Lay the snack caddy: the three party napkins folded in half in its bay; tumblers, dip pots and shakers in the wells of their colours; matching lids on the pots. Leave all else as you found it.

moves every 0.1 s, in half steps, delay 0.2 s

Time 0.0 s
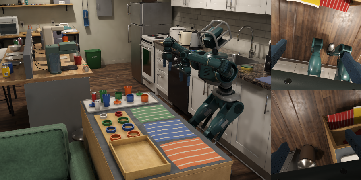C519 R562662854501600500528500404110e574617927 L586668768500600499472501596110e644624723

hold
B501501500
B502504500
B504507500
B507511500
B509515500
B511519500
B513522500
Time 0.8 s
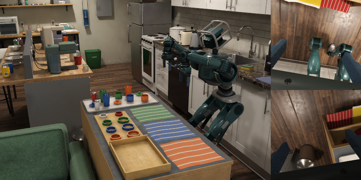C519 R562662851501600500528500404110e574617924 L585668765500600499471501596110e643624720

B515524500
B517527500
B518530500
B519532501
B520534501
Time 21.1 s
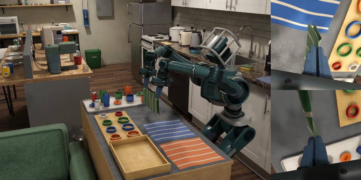C519 R512659720482598487407479470002e553612796 L529659669479598501407480470002e602613629

B501533500
B501535500
B501536500
B501537500
B500537500
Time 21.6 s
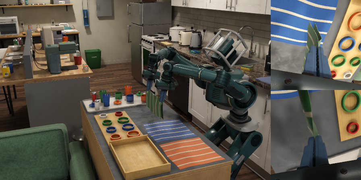C519 R516659704482598487407479470002e558612779 L533659653479598501407480470002e607613612

B500538500
B501539500
B501539500
B501539500
B501539500
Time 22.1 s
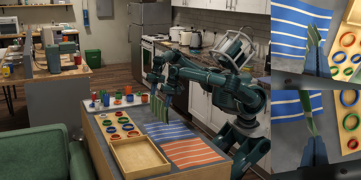C519 R523659682482598487407479470002e564612758 L539659631479598501407480470002e613613592

B501540500
B501540500
B501539500
B501538500
B501537500
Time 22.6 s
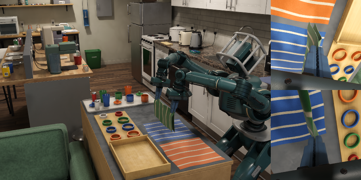C519 R529659661482598487407479470002e569612737 L545659609479598501407480470002e619613571

B501536500
B501535500
B501534500
B500532500
B500530500
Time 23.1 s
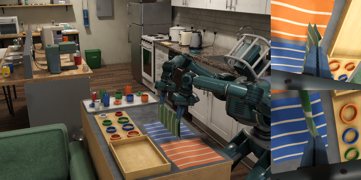C519 R534659642482598487407479470002e575612718 L551659590479598501407480470002e624613551

B501529500
B501528500
B501526500
B500523500
B500521499
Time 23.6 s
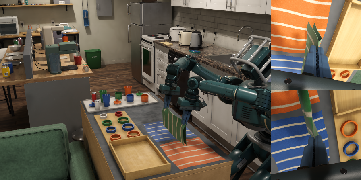C519 R538659626482598487407479469002e579612702 L555659574479598501407480470002e628613535

B501519499
B501517500
B500515501
B500512500
B500509500
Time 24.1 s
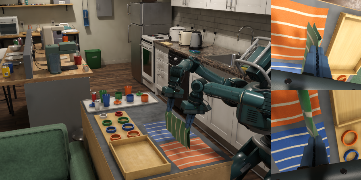C519 R541659616482598487407479470002e582612691 L558659564479598501407480470002e631613524

B500507500
B500504500
hold
hold
hold
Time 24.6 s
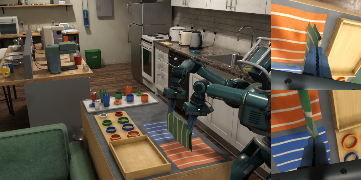C519 R542659612482598487407479470002e584612686 L559659560479598501407480470002e633613520

hold
E498500
E485498
E461495
E441493
E439492
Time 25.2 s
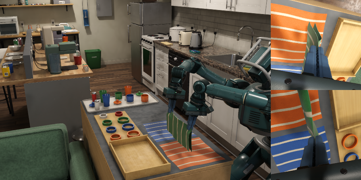C519 R542659612482598487407479470002e584612686 L559659561479598501407480470002e633613520

E457494
hold
hold
hold
hold
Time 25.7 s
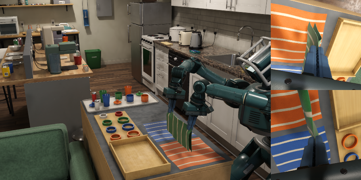C519 R542659612482598487407479470002e584612686 L559659561479598501407480470002e633613520

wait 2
R492500497499500504500 L492500497499500504500
R483500495499500506500 L483500495497500506500
R473500492496500510500 L473502492496500510500
R463500488496500514500 L463502490496500514500
R454500487496500515500 L454500485496500515500
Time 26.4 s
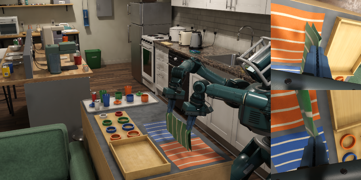C519 R541659611480597487407477470002e584612686 L557659560476597500407477470002e632613520

R446500483493500519500 L446500483495500519500
R444500483493500521500 L444500483493500521500
R444498483493500521500 L444500483493498521500
R444498483493500519500 L444500483495498521500
R444500483495500519500 L442500483495500519500
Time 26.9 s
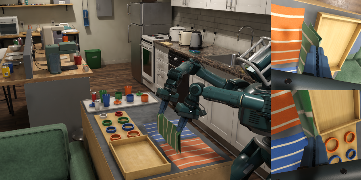C519 R529659608468593482411464471002e582614683 L546659556463593496411464472002e630615522

R444498481495500521500 L444500483493500519500
R444498483493500521500 L444500483493500521500
R444498483493500521500e495508483 L444500483493500521500
R444502483493500519500e495508479 L444502483495500519500
R446502483493500519500e493514479 L446504483495500519500e484510512
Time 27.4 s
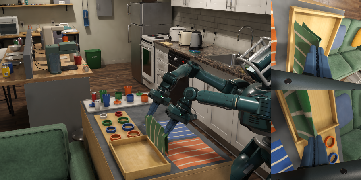C519 R512659603450583476421445474002e580617679 L529659551445583490421445475002e625618525

R446502483495500519500 L446504483495500519500e486510514
R446502483495500519500 L446502485493500519500
R446504483493500519500 L446504483493498519500
R446504483493500519500 L446504483495500519500
R446502483493500519500 L446506483495500519500
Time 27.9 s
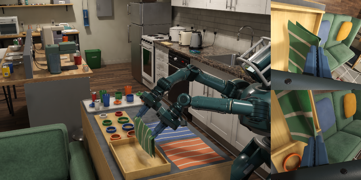C519 R497660598436572472432430478002e578621672 L513660547432572485432430478002e621621529

R446502483495500519500 L446504483495500519500
R446504483495500519500 L446504483495500519500
R450506484495500517500 L448508484495500517500
R454510485494500515500 L452512484494498515500
R461518488496500512500 L461520488496498512500
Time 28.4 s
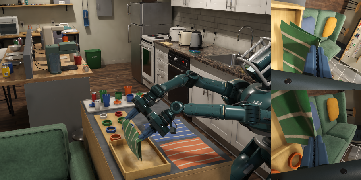C519 R483661594426559469444419482002e576628664 L500661543421559482444419482002e615629534

R471526491499500508500 L471526491499500508500
R479528493 L479530495
R485528496 L485530496
R488526496 L488526496
R490522496 L490520496
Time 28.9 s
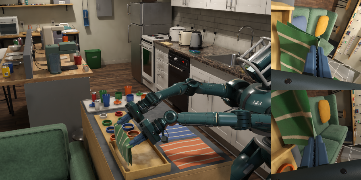C519 R472667591420550467452413484002e575638655 L489667539416550480452413485002e609638541

R492516497 L492516499
R494510499 L494512499
hold
L500502500
hold
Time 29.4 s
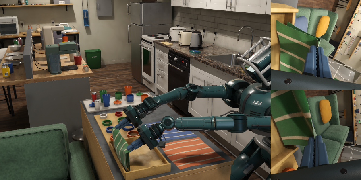C519 R469672590420550467452413484002e575643651 L486672538416550480452413485002e607643545

hold
hold
hold
hold
hold
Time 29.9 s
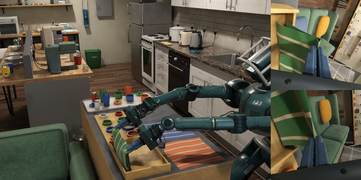C519 R469672590420550467452413484002e575643651 L486672538416550480453413485002e607643545

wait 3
R500504500 L500504500
R502508500500500498500 L502508500500500498500
R506512501501500496500 L506512501501500496500
R508514501501500494500 L508512501501500494500
R512516502503500494500 L512514502501500492500
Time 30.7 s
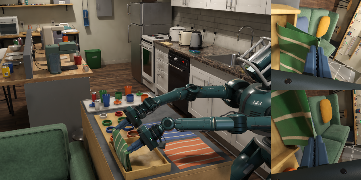C519 R470673590420551467451414484002e575644651 L486674538416551480452414484002e607644545

R515518504503500492500 L517518505503500492500
R519516507501500492500 L519516505503500492500
R521516505502500490500 L521514505503500492500
R521518507504500490500 L521516507503500492500
R521518505503500492500 L521516505501500492500
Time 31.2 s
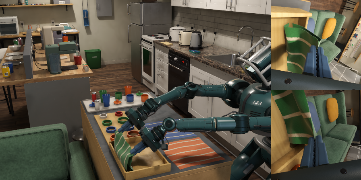C519 R474678591424557468446418483002e574642655 L491678539420557482446418483002e608642541

R519518507503500492500 L521516505502500490500
R519518507503500492500 L521518507504500490500
R519518507501500492500 L519520507503500492500
R519518505501500492500 L519518505503500492500
R519520505504500490500 L519518505503500492500
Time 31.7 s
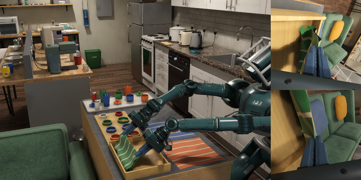C519 R480683593428563470440423481002e573640660 L496683541424563483440423480002e610640536

R519520507504500490500 L519518507501500492500
R519520505503500492500 L519518505501500492500
R519520505503500492500 L519518505503500492500
R517520505503500492500 L519520505504500490500
R517520507501500492500 L517520507502500490500
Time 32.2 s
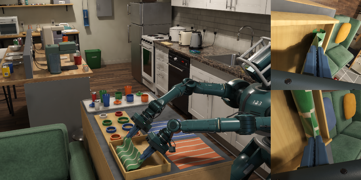C519 R485688594434569472434428479002e573639663 L502688543429569484435427479002e612639533

R519520507501500492500 L519520507501500492500
R519520505503500492500 L519520505503500492500
R519518505504500490500 L519518505503500492500
R519518507504500490500e501494506 L521518507503500492500
R521518507504500490500 L521516507504500490500
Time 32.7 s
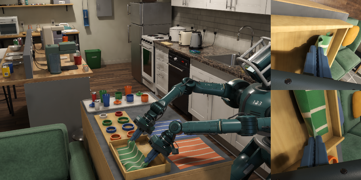C519 R490692596438574473430433477002e573639666 L506693544434574486430433477002e613639531

R521516505501500492500 L522514503504500490500
R519516505501500492500 L519514505501502492500
R515512504503500494500 L515512504501500494500
R512508504503500494500 L512508504501500494500
R506506503 L508506503
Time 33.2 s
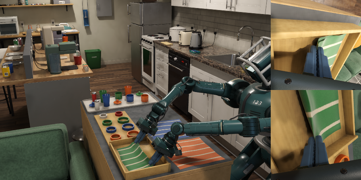C519 R495697597444579475425439476002e572638668 L512697546440579488425439476002e614639529

hold
R502502500
hold
L500500500
R500500500500500500510 L500500500502500500510
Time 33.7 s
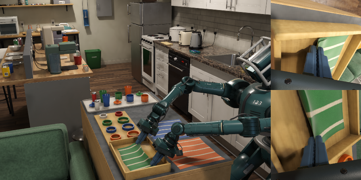C519 R497699598446581476423441475002e572638668 L514698546442581488423441476002e614639528

R500500500500500500507 L500500500502500500507
L500500500500500500500
hold
R500500500500500500508 L500500500500500500508
hold
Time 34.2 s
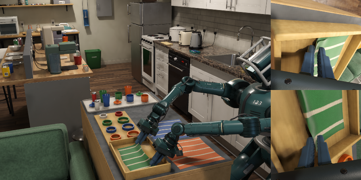C519 R497698598446581476423441475008e572638668 L514698547442581489423441475008e614639528

R502498500500500500507 L502498500500500500508
hold
R502496500 L504500501
R504496501 L504498501
R504494501 L506496501
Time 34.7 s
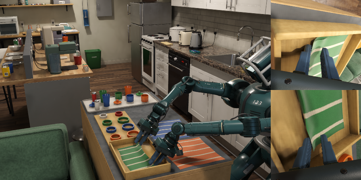C519 R498698598446581476423441475020e572638669 L514698547442580489423441475020e615639528

R502496502 L504494501
hold
R500500500
hold
hold
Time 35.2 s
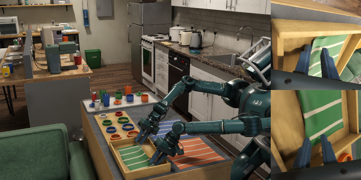C519 R498697598446581476423441475020e573637669 L515697547442581489423441475020e615638527

R504492501 L504494503
R510484502 L510484504
R515474504 L515472504e511474494
R521468507 L519466505
R527458510500500498500 L527460506500500498500
R533456509501500496505 L533456509501500496505
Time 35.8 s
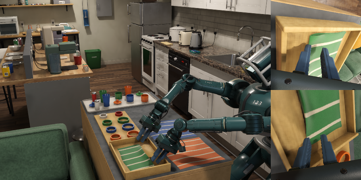C519 R501693599446581476423441475020e573635671 L517693548442580489423441475020e617635526

R543462511502500490500 L543460511502500490500
R551470512504500485506 L551468512504500485510
R557476511507500481500 L557474513507500481500
R561480512508500477505e511474510 L561480512507500479504
R561486512508500477500 L561486514508502477500
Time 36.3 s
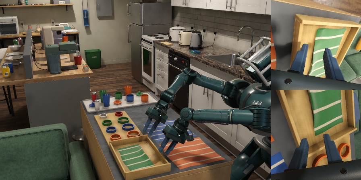C519 R512683602453585477419448474031e575627677 L529683550449585491419448473031e622627522

R561494514507500479503 L561492514508500477503
R559508513507500479500 L561506514505500479500
R557520513507500479503 L561518512505500481503
R557528513505500481500 L559526511505500481500e512498488
R557530513505500481503 L557528513507500481503e512498488
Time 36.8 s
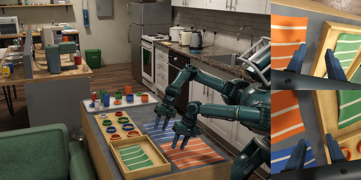C519 R527681605469594483411465471039e577622681 L544681554465594496411465471038e627624518

R559528513507498481500 L559528513507498481500
R559530511507498481500 L559530511505498481503
R557530511507500481500 L559530513505500481500
R555528513507500481505 L558528515507500481500
R549524512504500485500 L551522510507500483500
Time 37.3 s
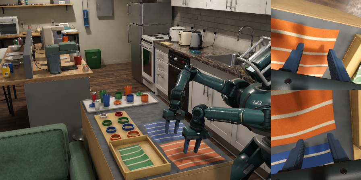C519 R545689609489599489406486468045e577624684 L562689557484599502406485469047e630624514

R541520511504500486500e500502502 L541518509504500486503
R531514507504500490500 L531514507504500490500
R522510503501500492500 L522512503501500492500
R510506502 L512506502
L504502503500500498500
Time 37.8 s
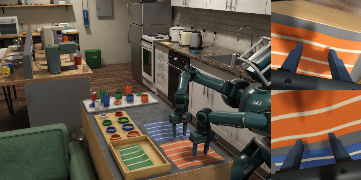C519 R556694611500600493405498468050e577625685 L573694560496600506405498468050e632627511

hold
R500500500
hold
R500504500 L500504500
R500508500 L500508500
R500514500 L500512500
R500518502 L498516502
